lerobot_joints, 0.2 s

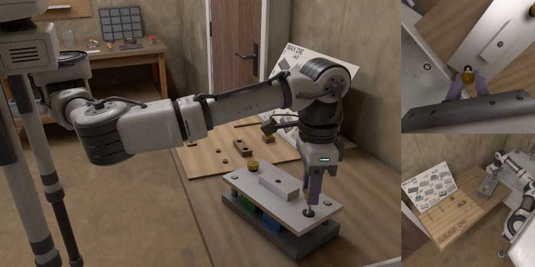R joints 83 95 -81 74 93 -100 -164, 662 -438 131, 0 0 -100, 40 91 0, 27. Torso joints 614. Base. Camera 305 -868 519, 28 86 -43, 94 -33 -5
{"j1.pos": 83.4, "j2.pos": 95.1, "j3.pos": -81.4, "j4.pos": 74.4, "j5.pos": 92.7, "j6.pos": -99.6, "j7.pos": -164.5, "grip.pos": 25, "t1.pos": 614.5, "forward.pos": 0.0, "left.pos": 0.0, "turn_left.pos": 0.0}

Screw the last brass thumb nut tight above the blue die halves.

{"j1.pos": 83.8, "j2.pos": 93.8, "j3.pos": -82.1, "j4.pos": 75.2, "j5.pos": 91.7, "j6.pos": -98.6, "j7.pos": -168.3, "grip.pos": 0, "t1.pos": 613.5, "forward.pos": 0.1, "left.pos": 0.1, "turn_left.pos": 0.0}
